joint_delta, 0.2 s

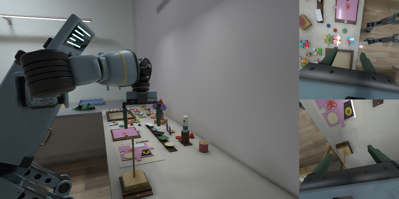R joints 30 104 9 113 97 -100 -46, 381 -512 169, -8 -20 -98, 94 -35 -1, 110. L joints 150 32 -99 95 -53 84 -49, 485 90 250, -10 -26 -96, -94 35 0, 70. Torso joints 342. Base. Camera 105 -1024 359, 51 85 -17, 86 -52 -2

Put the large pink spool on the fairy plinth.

R389558554451500574396500 L498530491517492466566496 B500500500
